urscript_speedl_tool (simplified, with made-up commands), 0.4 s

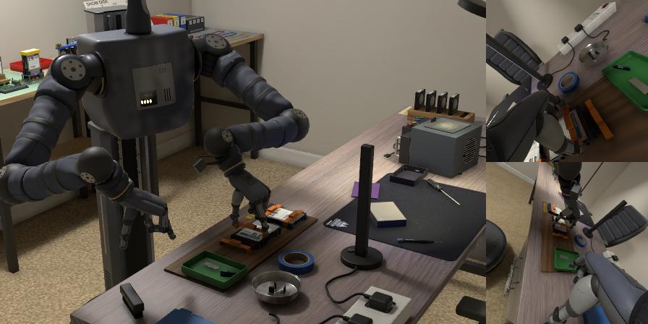R -209 684 1321, 0 100 0, 91 0 41, 67, tips 15 -10 124, 15 100 126, 6 44 74, -10 40 66, -22 39 59. L 13 747 1505, 0 100 0, -83 0 56, 53, tips 15 -1 125, 16 -93 127, 6 -45 63, -11 -43 56, -22 -42 51. Base. Camera 798, 0 36 93, 100 1 0

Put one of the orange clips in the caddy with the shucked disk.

right: speedl(in_tool([0.000, 0.000, 0.000, 0.00, 0.00, 0.00]), a=5)
right: rq_move(77)
right: set_thumb([0.000, 0.000, 0.000])
right: set_index([0.000, 0.000, 0.000])
right: set_middle([0.000, 0.000, 0.000])
right: set_ring([0.000, 0.000, 0.000])
right: set_little([0.000, 0.000, 0.000])
left: speedl(in_tool([0.000, 0.005, 0.007, -0.02, 0.01, -0.02]), a=5)
left: rq_move(154)
left: set_thumb([0.000, 0.000, 0.000])
left: set_index([0.000, 0.000, 0.000])
left: set_middle([0.000, 0.000, 0.000])
left: set_ring([0.000, 0.000, 0.000])
left: set_little([0.000, 0.000, 0.000])
set_base([0.000, 0.000, 0.000])
